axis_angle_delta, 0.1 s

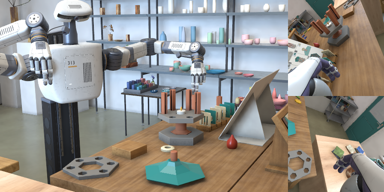R 452 -312 319, 0 0 -100, 93 -36 0, 67, tips 15 6 124, 24 88 125, 7 88 126, -10 41 66, -21 39 59. L 342 557 153, 1 0 -100, -72 70 0, 43, tips 15 -18 125, 23 -75 125, 6 -76 125, -10 -41 65, -22 -39 59. Base. Camera 1775 -895 547, -77 60 -21, 62 79 -2

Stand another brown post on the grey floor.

right position: 0.0 0.0 0.0; gripper: 6.8; thumb: 0.0 0.0 0.0; index: 0.0 0.0 0.0; middle: 0.0 0.0 0.0; ring: 0.0 0.0 0.0; little: 0.0 0.0 0.0
left position: -3.3 3.2 -1.5; rotation: 0.03 0.06 -1.00 7.0; gripper: 4.4; thumb: 0.0 0.0 0.0; middle: 0.0 -0.1 0.0; ring: 0.0 0.0 -0.1; little: 0.0 0.0 0.0
